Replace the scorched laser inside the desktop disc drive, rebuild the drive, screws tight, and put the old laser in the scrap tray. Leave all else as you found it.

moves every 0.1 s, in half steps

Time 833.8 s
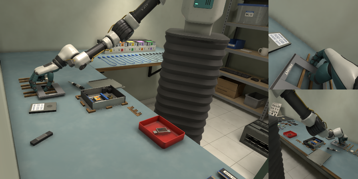C523 R397600463478597486420474446027t515527625i524568625m506568626r490540566l478539559e489531526

R504500501500500500500t500505500i500496500m500494500
Rt500499500i500496500
Ri500496500m500493499
Rt500500499i500496500
Ri500495500m500493499
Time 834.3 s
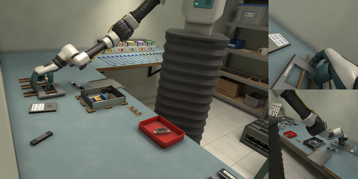C523 R397600463478596485420474446024t515525625i524562625m506565626r490540566l478539559e489531526

Ri500495500m500499499
Rt500501500i500495500
Rt500503499i500499499m500498499
Rt500507499i499497499m500495499r500500499l500500499
Rt501512498i499495498m500493498r500500497l501500497
Ri499494498
Rr500500497l501501497
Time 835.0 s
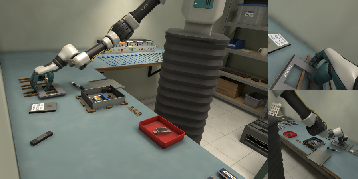C523 R397600463478596485420474446023t515525624i524561626m507564626r490540564l479539557e489531526

Rr500500497l501500498
Rm499493498r500500497l500500498
Rr500500497l500500498
hold
Rr500501497l500501498
R506500502
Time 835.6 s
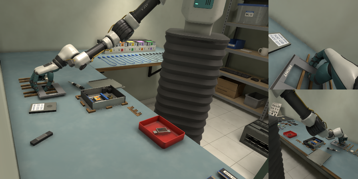C523 R397600463478596485420474446023t515525625i524561626m506564626r491540559l479540553e489531526

R505494504
R503480502r499501499l500501499
R504464501
R504446501
R504442501r500501499l500500499
